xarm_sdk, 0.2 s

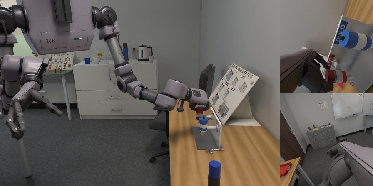R 456 -211 290, 68 29 -67, 38 -93 -2, 96, tips 15 -12 123, 26 105 124, 5 106 125, -16 106 122, -40 102 103. L 440 496 130, -39 53 -75, -67 -72 -16, 17, tips 14 -24 124, 22 -66 125, 5 -44 63, -12 -42 56, -28 -39 51. Base. Camera 1054 -288 525, -78 55 -30, 58 81 -5
right.set_servo_cartesian([455.9, -210.9, 289.7, -177.9, -48.1, 20.5])
right.set_gripper_position(850)
right.move_thumb(15.0, -12.0, 123.1)
right.move_index(25.9, 105.4, 124.4)
right.move_middle(5.0, 106.3, 125.3)
right.move_ring(-16.1, 106.2, 121.7)
right.move_little(-39.7, 102.0, 103.2)
left.set_servo_cartesian([440.5, 496.1, 129.6, -167.7, 40.0, -35.1])
left.set_gripper_position(147)
left.move_thumb(13.9, -23.5, 124.0)
left.move_index(22.2, -66.0, 125.0)
left.move_middle(5.0, -44.2, 63.4)
left.move_ring(-11.7, -41.9, 56.2)
left.move_little(-27.6, -39.3, 51.2)
base.move(0.0, 0.0, 0.0)

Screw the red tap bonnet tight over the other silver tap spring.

right.set_servo_cartesian([455.4, -211.3, 289.4, -178.0, -48.1, 20.5])
left.set_servo_cartesian([439.8, 496.5, 127.6, -167.7, 40.0, -53.2])
left.set_gripper_position(12)
left.move_thumb(17.7, -40.1, 120.0)
left.move_index(21.3, -50.9, 120.2)
left.move_middle(5.0, -43.7, 63.6)
left.move_ring(-11.5, -41.1, 56.8)
left.move_little(-27.2, -38.9, 51.7)
base.move(0.0, -0.1, 0.0)
